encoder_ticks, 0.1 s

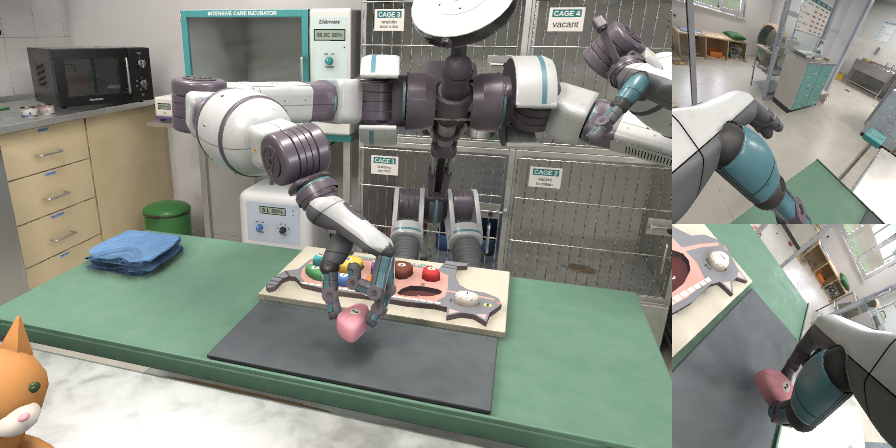R joints 132 52 -98 94 101 -45 -44, 861 -198 81, 34 -8 -94, 25 97 0, 21, tips 21 28 153, 23 85 155, 8 54 84. L joints 96 61 -29 143 46 -103 121, 650 251 311, 61 -43 -66, -61 -79 -5, 119, tips 21 13 152, 30 -130 154, 6 -130 154. Torso joints 269. Camera 1588 -153 473, -94 -9 -33, -10 99 0
3550,2636,939,3117,3201,1532,1547,21,21,28,153,23,85,155,8,54,84,3139,2746,1716,3671,2571,876,3426,119,21,13,152,30,-130,154,6,-130,154,269

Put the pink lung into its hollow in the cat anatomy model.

3605,2647,881,3218,3027,1553,1845,6,22,39,151,24,76,153,8,54,80,3141,2745,1717,3670,2572,874,3425,119,21,13,152,30,-130,154,6,-130,154,268
